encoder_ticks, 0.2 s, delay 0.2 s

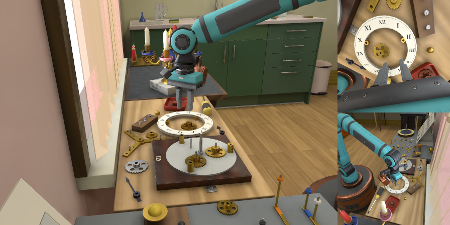R joints -2 10 104 0 66 111, 730 22 58, 0 0 -100, 94 -33 1, 30. Camera 548 897 417, 24 -89 -39, -97 -25 -3
2026,2157,3226,2046,2804,3315,30

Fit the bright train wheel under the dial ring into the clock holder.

1986,2139,3252,2050,2798,3353,30
